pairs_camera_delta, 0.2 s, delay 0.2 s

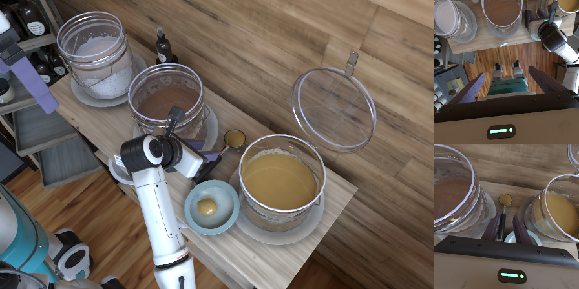R -25 14 865, 44 -1 90, 75 55 -36, 37. L -325 -104 583, 4 51 86, 75 55 -36, 128. Camera 886, -4 -51 -86

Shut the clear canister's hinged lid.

R: position x=+7 y=-27 z=-87 rotation rx=-0.1 ry=-0.3 rz=+0.8 | L: position x=+0 y=+0 z=+0
